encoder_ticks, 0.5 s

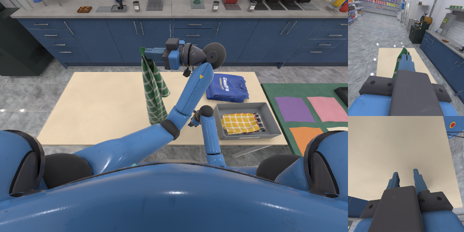R joints -7 -3 111 11 -96 127, 447 -125 104, 17 21 -96, -88 47 -5, 40. L joints -44 44 103 -108 -112 31, 492 90 595, 30 94 -16, 95 -30 0, 2. Torso joints 756. Base. Head 0 62. Camera 94 0 863, 47 0 -88, 0 -100 0
1964,2013,3311,2173,954,3497,40,1546,2548,3222,822,775,2406,2,756,0,0,2048,2049,2754

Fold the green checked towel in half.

1962,2015,3307,2166,952,3501,40,1540,2544,3227,817,777,2406,0,756,0,0,2048,2050,2754
